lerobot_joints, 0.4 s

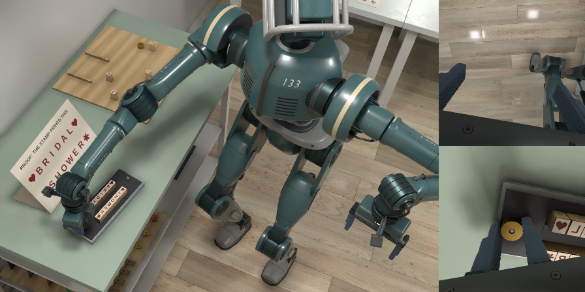R joints 67 13 -54 28 -127 84 69, 633 -250 37, 1 -1 -100, -85 -52 0, 26. L joints -42 84 68 120 100 -115 27, 296 433 302, 0 0 -100, 0 -100 0, 110. Torso joints 380. Base. Camera 1044 499 1456, -50 -35 -79, -63 78 5
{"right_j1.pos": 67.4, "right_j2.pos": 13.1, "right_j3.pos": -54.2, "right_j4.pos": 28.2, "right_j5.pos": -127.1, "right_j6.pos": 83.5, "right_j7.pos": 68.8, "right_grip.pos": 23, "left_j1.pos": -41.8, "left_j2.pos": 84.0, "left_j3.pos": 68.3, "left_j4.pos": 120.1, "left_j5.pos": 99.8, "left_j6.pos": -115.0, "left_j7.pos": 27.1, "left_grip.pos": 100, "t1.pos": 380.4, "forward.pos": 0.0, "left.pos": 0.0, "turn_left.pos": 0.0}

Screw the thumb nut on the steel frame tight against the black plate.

{"right_j1.pos": 66.4, "right_j2.pos": 12.3, "right_j3.pos": -48.5, "right_j4.pos": 28.1, "right_j5.pos": -132.3, "right_j6.pos": 84.3, "right_j7.pos": 123.2, "right_grip.pos": 11, "left_j1.pos": -41.8, "left_j2.pos": 84.0, "left_j3.pos": 68.3, "left_j4.pos": 120.0, "left_j5.pos": 99.8, "left_j6.pos": -115.0, "left_j7.pos": 27.2, "left_grip.pos": 100, "t1.pos": 380.3, "forward.pos": 0.0, "left.pos": 0.0, "turn_left.pos": 0.0}
